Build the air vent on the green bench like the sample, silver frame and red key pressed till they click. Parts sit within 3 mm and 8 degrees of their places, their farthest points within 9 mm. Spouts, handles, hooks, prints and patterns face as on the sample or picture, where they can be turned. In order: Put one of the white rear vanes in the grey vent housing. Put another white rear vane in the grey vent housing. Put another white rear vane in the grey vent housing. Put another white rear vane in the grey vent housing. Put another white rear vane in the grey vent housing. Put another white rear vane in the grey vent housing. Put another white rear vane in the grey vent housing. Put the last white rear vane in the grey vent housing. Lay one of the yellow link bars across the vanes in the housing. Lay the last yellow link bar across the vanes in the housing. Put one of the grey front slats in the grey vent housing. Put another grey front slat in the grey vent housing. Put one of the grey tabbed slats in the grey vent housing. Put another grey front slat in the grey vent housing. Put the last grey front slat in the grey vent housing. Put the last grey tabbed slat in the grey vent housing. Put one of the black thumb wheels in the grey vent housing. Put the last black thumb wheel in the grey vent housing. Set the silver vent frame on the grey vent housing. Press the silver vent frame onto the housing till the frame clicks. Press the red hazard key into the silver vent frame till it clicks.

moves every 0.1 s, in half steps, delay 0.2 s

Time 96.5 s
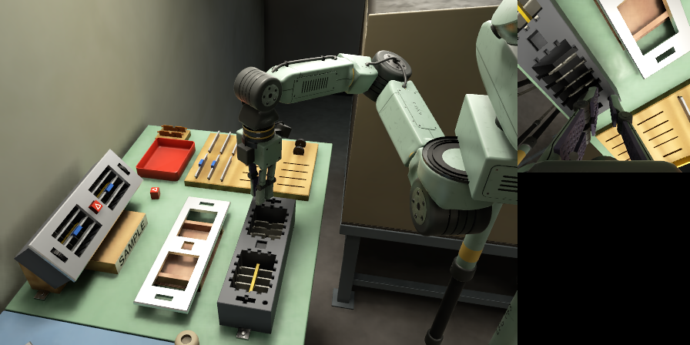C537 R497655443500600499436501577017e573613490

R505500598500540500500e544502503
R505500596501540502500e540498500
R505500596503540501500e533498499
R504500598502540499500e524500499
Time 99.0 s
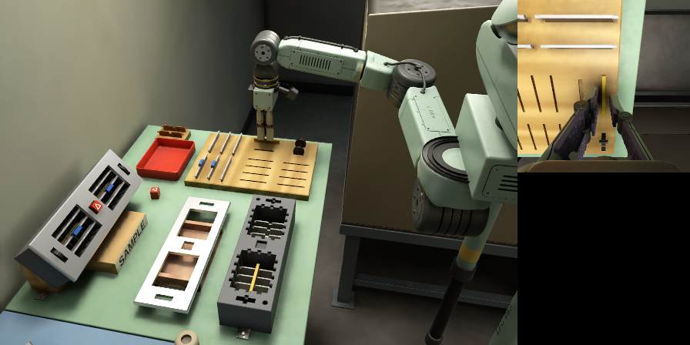C537 R500667516500600500519500598017e586620492

R500506500
R500502500
R500502500500500500483
hold
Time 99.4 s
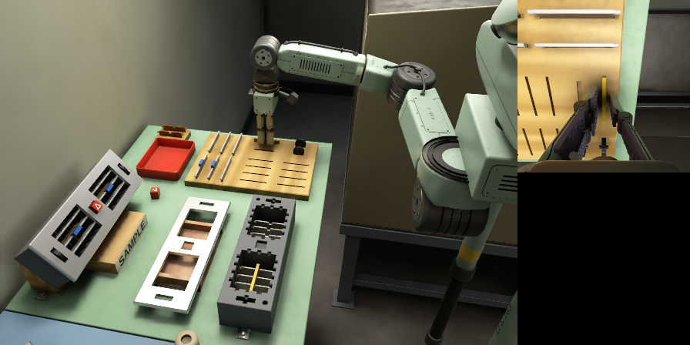C537 R500669516500600500519500598017e586621492

hold
hold
hold
hold
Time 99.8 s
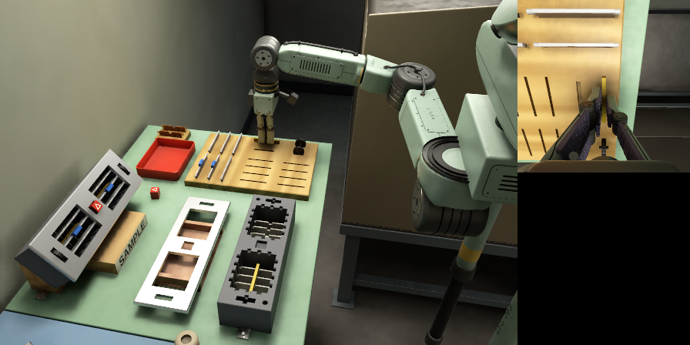C537 R500669516500600500519500598006e586621492

hold
hold
R498498501
R498488501
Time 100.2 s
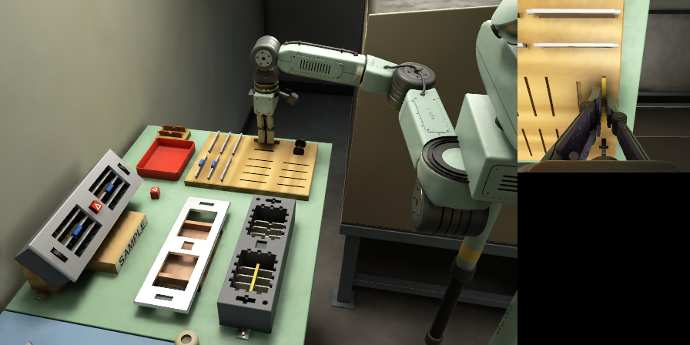C537 R500669516500600500519500598005e586621492

R499472498
R502448490
R502430477e503464492
R500436451500496500500e505460491
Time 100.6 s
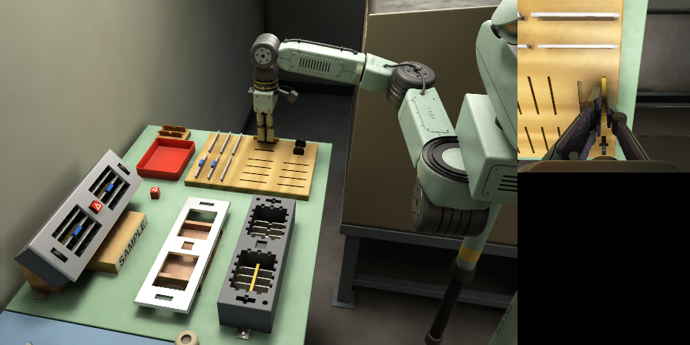C537 R500664516500600500519500598005e586618492

R500450431500492500500e512470492
R500472436500482500500e507486496
R501488448498470501500e506498499
R502498450497462499500e504502500
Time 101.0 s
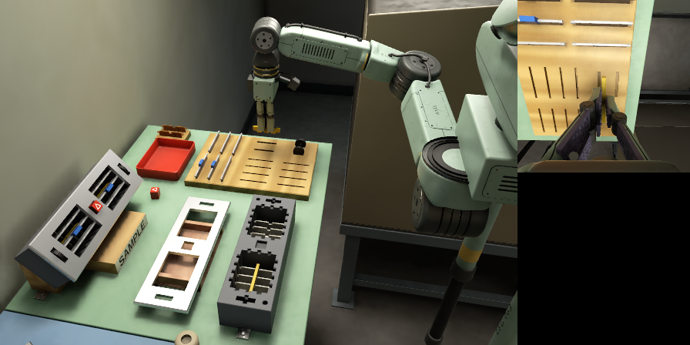C537 R500653505500600501515499599005e587612490

R500500442499462498500e504500500
R500500436500462500500e506480495
R500500436500462500500e507474492
R501500435498462501500e505486496
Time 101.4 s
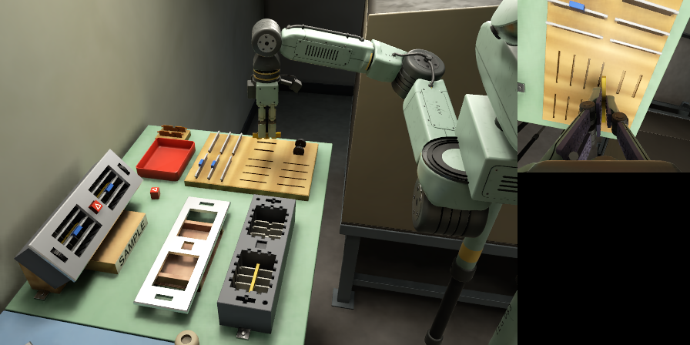C537 R500653492500600501486499599005e589611490

R500500436497462499500e496498500
R501500437497462499500
R501500437500462500500
R501500437500464500500
